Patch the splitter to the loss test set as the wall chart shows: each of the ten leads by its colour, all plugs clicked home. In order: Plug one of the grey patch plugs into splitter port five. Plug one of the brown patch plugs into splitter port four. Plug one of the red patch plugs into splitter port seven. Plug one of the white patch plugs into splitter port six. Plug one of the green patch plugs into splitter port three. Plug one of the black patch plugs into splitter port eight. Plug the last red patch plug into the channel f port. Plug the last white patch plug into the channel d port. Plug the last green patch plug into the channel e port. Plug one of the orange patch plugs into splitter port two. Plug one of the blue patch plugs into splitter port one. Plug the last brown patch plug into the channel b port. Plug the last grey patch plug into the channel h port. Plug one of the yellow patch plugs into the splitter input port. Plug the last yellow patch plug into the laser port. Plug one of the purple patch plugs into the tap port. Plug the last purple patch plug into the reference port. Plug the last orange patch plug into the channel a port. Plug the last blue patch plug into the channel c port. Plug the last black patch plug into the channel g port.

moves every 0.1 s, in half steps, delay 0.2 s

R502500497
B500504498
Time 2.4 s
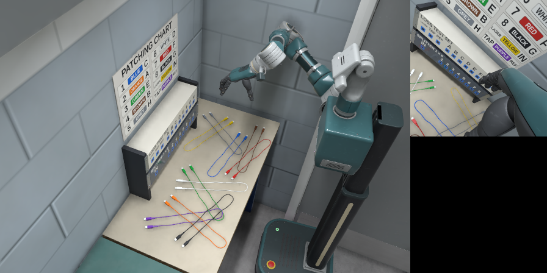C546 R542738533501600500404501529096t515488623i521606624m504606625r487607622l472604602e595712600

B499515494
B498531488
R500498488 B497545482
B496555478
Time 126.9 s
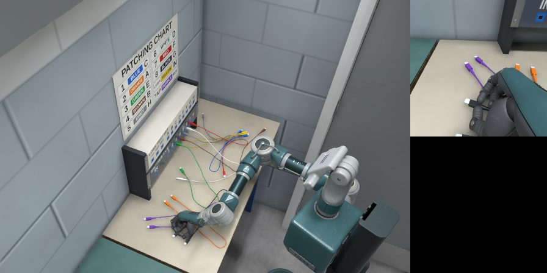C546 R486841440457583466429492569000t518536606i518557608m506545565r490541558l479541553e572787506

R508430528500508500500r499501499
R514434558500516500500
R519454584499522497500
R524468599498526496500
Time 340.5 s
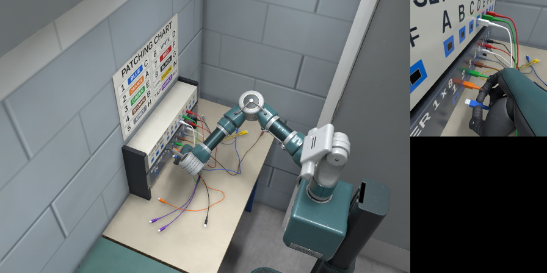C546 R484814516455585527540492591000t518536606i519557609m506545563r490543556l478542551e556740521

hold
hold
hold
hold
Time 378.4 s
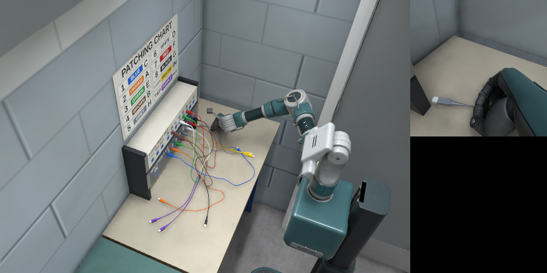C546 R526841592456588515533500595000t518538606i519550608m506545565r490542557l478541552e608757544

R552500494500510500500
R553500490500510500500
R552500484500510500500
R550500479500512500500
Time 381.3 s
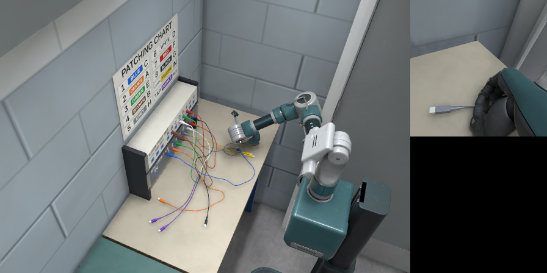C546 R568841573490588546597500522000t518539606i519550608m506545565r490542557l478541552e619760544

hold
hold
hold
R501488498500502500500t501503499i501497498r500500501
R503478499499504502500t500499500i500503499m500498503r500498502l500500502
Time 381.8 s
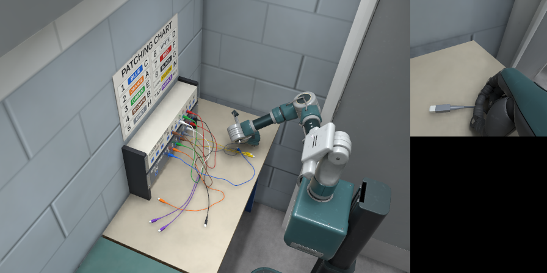C546 R569841573491588546598500520000t518539606i519550608m506545565r490542557l478541552e618760544

R504474500495514504500t500495500i499509500m500499504r500499506l500499503
R509478501494524506500t500493500i498511500m500499508r500499505l501498506
R508480502494528506500
R510482503493528508500m500500505r500500502l500499504
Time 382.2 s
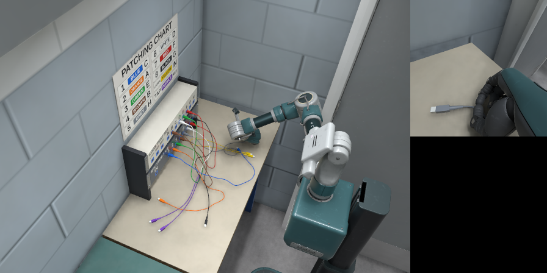C546 R569838573492589545599501515000t518537606i519554607m506543567r490540560l478541554e619759544

R509484501494524506500r500500502l500500502
R507488500495520504500r500500502
R503492499r500500502
R501496498499504502500
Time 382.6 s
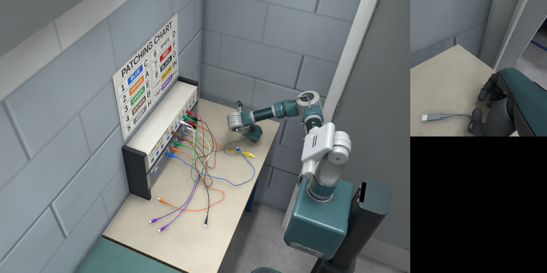C546 R571834573497591542600506494006t518532606i518562608m506543574r490540565l479539559e620758544

hold
hold
hold
hold
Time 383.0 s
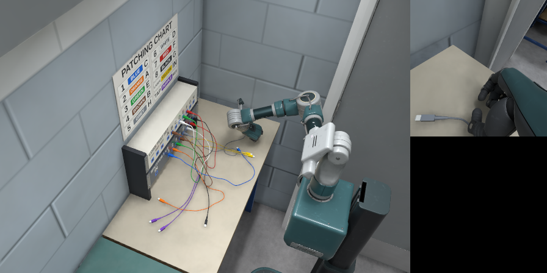C546 R571834574498591541599507490006t518532606i518562608m506543574r490540566l479539560e620758544

hold
hold
hold
hold
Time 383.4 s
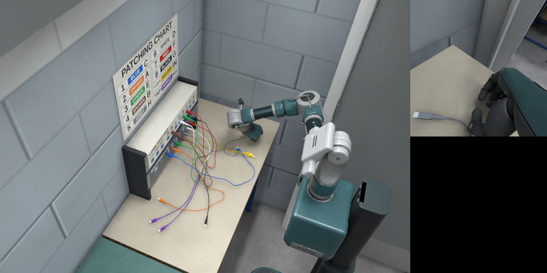C546 R571834574498591541599507490006t518532606i518562608m506543574r490540566l479539560e620758544

hold
hold
hold
hold
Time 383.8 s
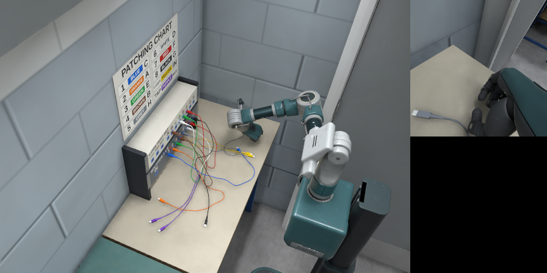C546 R572834574498591541599507490006t518532606i518562608m506543574r490540566l479539560e620758544

hold
R494502517505494496500
R485506540508488491500
R476510558511484486500
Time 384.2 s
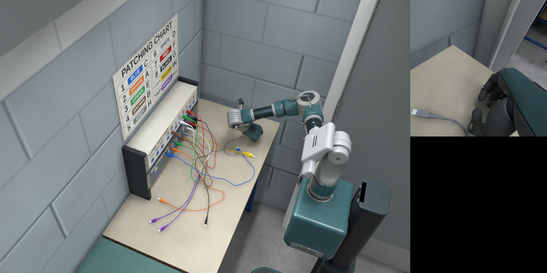C546 R571834574498591541599507490006t518532606i518562608m506543574r490540566l479539560e619758544

R474512566515482483500
R475512564515482486500
R479514558514482488500
R487520537510488492500
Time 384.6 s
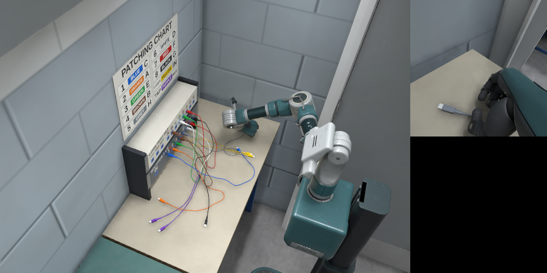C546 R567836586501588547600498501006t518532606i518562608m506543574r490540566l479539560e612760544

R495524516505494496500
R498516503
hold
hold
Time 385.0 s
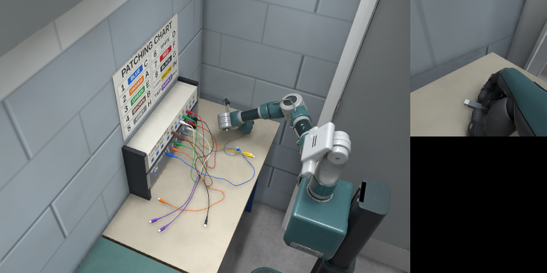C546 R564840595503585553599491509006t518532606i518562608m506543574r490540566l479539560e604763543

Rt499499501
Rt499499502
R502502497
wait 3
Rt499504501i501495500
R501500498
Ri501495500
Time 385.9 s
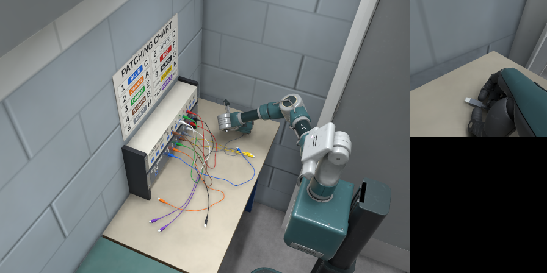C546 R564841595502584554599492510005t518533606i518562608m506543574r490540566l479539560e604763543

Rt499497500i500499500
Rt499500498i500497498m500500499r500500499l500500499
Rt500503497i501495496m500500497r500500497l500500497
Rt500506497i501494496l501500497
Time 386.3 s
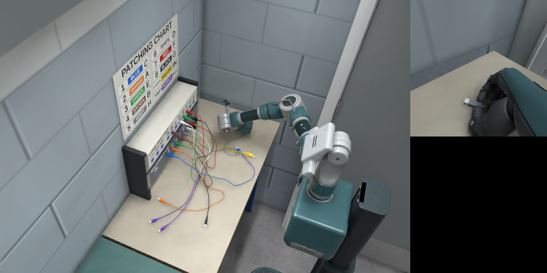C546 R564841595502585553599491510001t518535606i519558608m506543574r490540566l479539560e604763543

Rt501505498i501496498m500500497r500500497
Rt500503499i500497499m500500497r500500497l501501498
R502500497t500502500i500498500m500500497l500500498
Rm500500497r500500497l500500498
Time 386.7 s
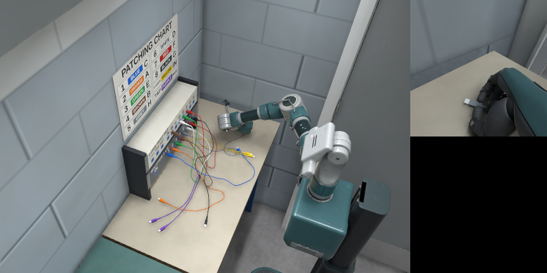C546 R564841595502585553599491509000t518535605i519557607m507543571r490540563l479539557e604763543

Rm500500497l500500498
Rt500503499i501496498m500500497r499501497l500501498
Rt500504499m500500497l500501498
R501502498t500505498i501495497m500501498
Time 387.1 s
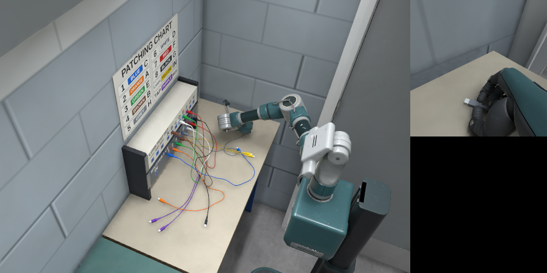C546 R564841595502585553599491509000t519535605i519557608m507543566r490540559l479540553e604763543

Rt500506498i501494497m500501498r500501498l500501499
Rt500506497l500501499
Rm500501499r500501499l500501499
Rr500501499
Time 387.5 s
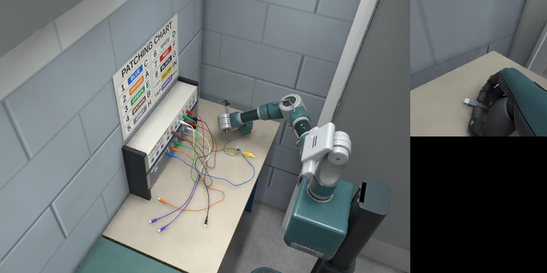C546 R564841595502584553599491509000t519536605i519557607m507544564r490542557l478541552e604763543

R501496498t500510495i502490494
R501494498t500512494i502488493
R501482498t500511495i502489494r500501500
R500462496502498501500t500507497i499493496m500500499r500501499
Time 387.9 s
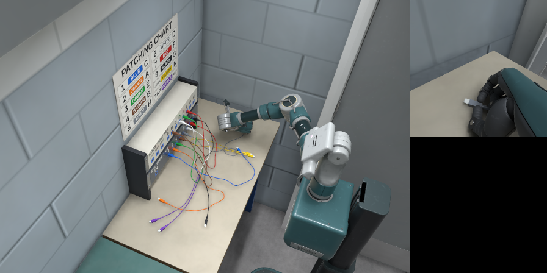C546 R564841595502585553599491510000t518536605i519557607m507545563r490542556l478542551e604763543

R492440490502490501500t501505498i498494497
R477422484499478502500
R464412478497468501500i501494497
R456406473497464501500
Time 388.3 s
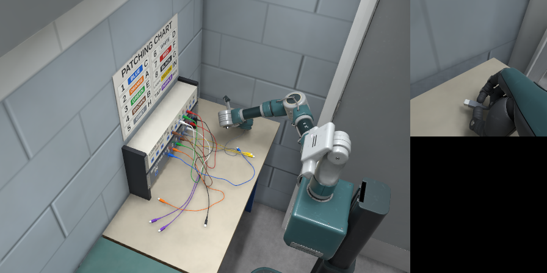C546 R562832594499584554599492515000t518536606i519556608m507545562r490543556l478542551e607760544

R450408470497460501500t501507497i501493496
R445412467497458501500t501509495i502492495
R439418465499458502500t501510495i502491495
R432424461502456501500t501509495i501492495
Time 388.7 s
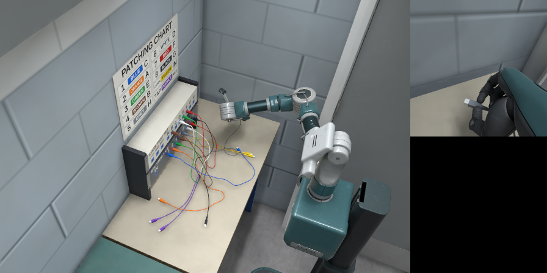C546 R550811587482586548589494545000t518535606i519556608m507545562r490543555l478542551e615753544

R427432458503456499500t501506498i500494497
R422438455503456499500e482476499
R419442456502454501500t501506497
R419442456502454501500
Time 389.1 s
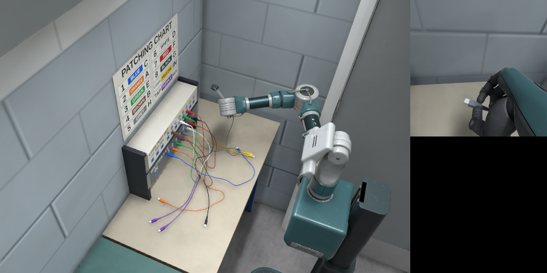C546 R536797580469586541573493568000t518535606i519556608m507545562r490543555l478542551e614750544

R422452462503458502500t501507496
R423466472503464502500t500506497
R437486492502474501500i501494496
R458504507
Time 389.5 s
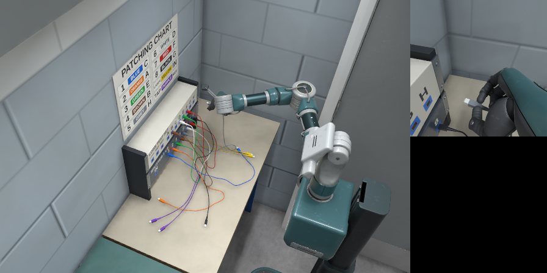C546 R516786571457585530546492589000t518536606i518556608m507545562r490543555l478542551e608745543

R480512514502496501500t501508496i501492496
R494508506t501507496i501493496
Rt501506497i501494497
R502498497
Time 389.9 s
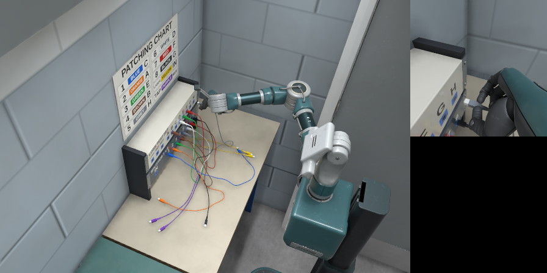C546 R510788573455585528540492591000t518536606i518556608m507545562r490543555l478542551e604745543

hold
R497500501
R491502504498498499500
R485502505497498498500
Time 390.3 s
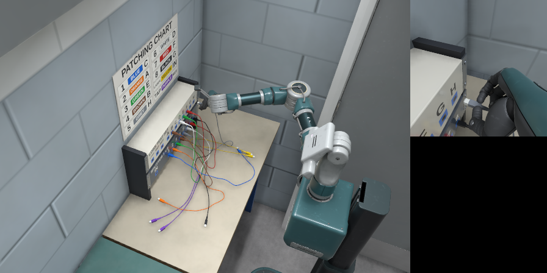C546 R510788573455585528540492591000t518536606i518556608m507545562r490543555l478542551e604746543

R486500503
R490498501
hold
hold
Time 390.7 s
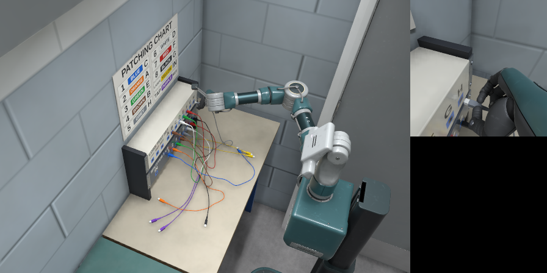C546 R507789575455586526539493592000t518536606i518556608m507545562r490543555l478542551e602745543

hold
hold
R498498499
hold
R497498498
